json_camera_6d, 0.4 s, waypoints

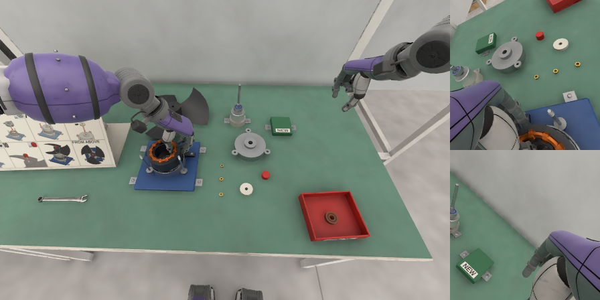R 304 -132 499, 0 57 82, -15 -81 57, 22, tips 15 21 124, 15 73 126, 7 43 74, -10 40 66. L -143 -1 572, -26 65 71, -90 9 -42, 16, tips 14 -31 124, 20 -62 125, 3 -62 126, -13 -54 120. Base. Head 4 55. Camera 537, 0 -57 -82
{"right": {"position": [0.304, -0.132, 0.499], "rotation": [-0.988, 0.128, -0.085, -0.153, -0.810, 0.566], "gripper": 0.022, "thumb": [0.015, 0.021, 0.124], "index": [0.015, 0.073, 0.126], "middle": [0.007, 0.043, 0.074], "ring": [-0.010, 0.040, 0.066]}, "left": {"position": [-0.143, -0.001, 0.572], "rotation": [0.337, 0.751, -0.568, -0.905, 0.090, -0.417], "gripper": 0.016, "thumb": [0.014, -0.031, 0.124], "index": [0.020, -0.062, 0.125], "middle": [0.003, -0.062, 0.126], "ring": [-0.013, -0.054, 0.120]}, "base": [0.000, 0.000, 0.000], "head": [0.075, 0.962]}

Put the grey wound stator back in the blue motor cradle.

{"right": {"position": [0.304, -0.131, 0.499], "rotation": [-0.988, 0.128, -0.085, -0.154, -0.810, 0.566], "gripper": 0.022, "thumb": [0.015, 0.021, 0.124], "index": [0.015, 0.072, 0.126], "middle": [0.007, 0.044, 0.073], "ring": [-0.010, 0.040, 0.066]}, "left": {"position": [-0.143, 0.001, 0.575], "rotation": [0.337, 0.751, -0.568, -0.901, 0.082, -0.426], "gripper": 0.001, "thumb": [0.017, -0.069, 0.106], "index": [0.020, -0.038, 0.115], "middle": [0.004, -0.053, 0.122], "ring": [-0.012, -0.050, 0.118]}, "base": [0.000, 0.000, 0.000], "head": [0.076, 0.961]}
